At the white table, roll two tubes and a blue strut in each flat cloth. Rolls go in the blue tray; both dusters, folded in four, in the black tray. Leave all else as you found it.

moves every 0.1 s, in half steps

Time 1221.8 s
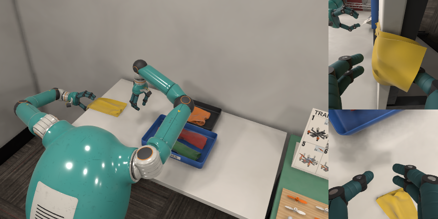C539 R484761575500600500428500431032t500475645i512524647m488524647e535720523 L413793613597507476493600501067t500544645i512459646m488459646e338762560

L485492508t500497500i500503500m500503500
L486492506t500495500i500504500m500503500
L486492506t500496500i500503500m500503500
L486490506t500489499i500508499m500508499
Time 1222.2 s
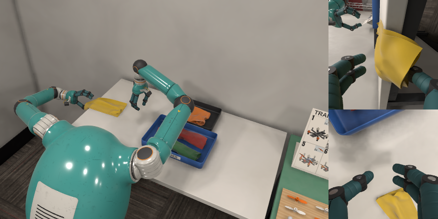C539 R484761575500600500428500431032t500475645i512524647m488524647e535720523 L410792615597507476493600502058t500538645i512464646m488463646e338761560

L488490507t500495500i500504500m500505500
L488490505t500497500i500503500
L489490503t500493499i500507500m500506500
L491490504t500500501i500500501m500500501
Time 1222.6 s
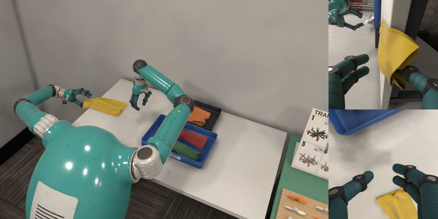C539 R484761575500600500428500431032t500475645i512524647m488524647e535720523 L408790616597507476493600502047t500533645i512468646m488468646e338760561

L493490504t500498500i500502500m500502500
L495488505
L495488503i500501500m500501500
L498490501
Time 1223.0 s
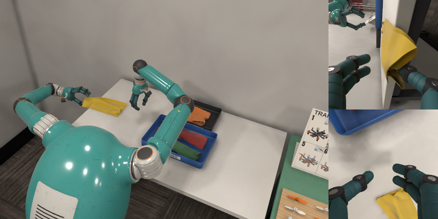C539 R484761575500600500428500431032t500475645i512524647m488524647e535720523 L406787617597507476493600501042t500530645i512471646m488471646e338759561

L498492499
hold
hold
L500500500
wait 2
L502500501t500497499i500503499m500503499
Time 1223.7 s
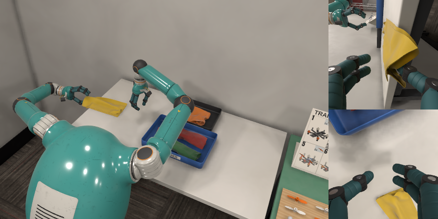C539 R484761575500600500428500431032t500475645i512524647m488524647e535720523 L406786617597507476493600501042t500530645i512471647m488471647e337758561

L504502499t500498500i500502500m500502500
L505502497t500496499i500504499m500503499
L505502497501502498500t500499501i500502501m500502501
L507502498t500497500i500502500m500502500
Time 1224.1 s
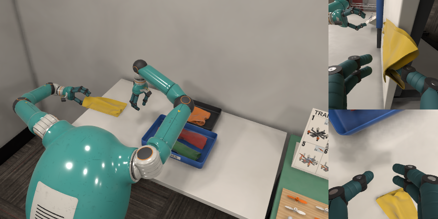C539 R484761574500600500428500431032t500475645i512524647m488524647e535720523 L407786617597507476494600502036t500527645i512474646m488474646e338759561

L509502496500500500500t500491498i500507499m500507499
L507502496t500498500i500502500m500502500
R500500500 L505502497t500502501i500499500m500499500
L505502497
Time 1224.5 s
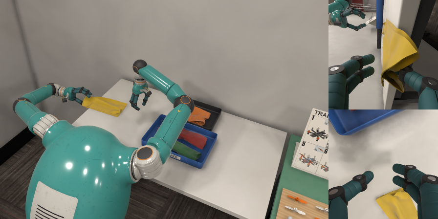C539 R484761574500600500428500431032t500475645i512524647m488524647e535720523 L408786616597507476494600502028t500522644i512478646m488477646e337759561

L505502497
hold
hold
hold
L500502500t500495500i500504500m500504500
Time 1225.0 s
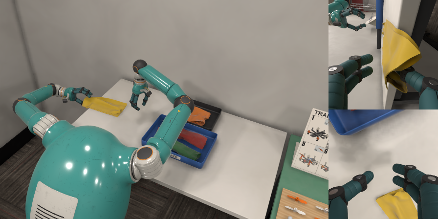C539 R484761575500600500428500431032t500475645i512524647m488524647e535720523 L409787616597507476494600502034t500526646i512475646m488475646e337759561

L500504500
L500506500t500495500i500504500m500504500
L500506500t500495500i500504500m500504500
L500506500t500495500i500504500m500504500
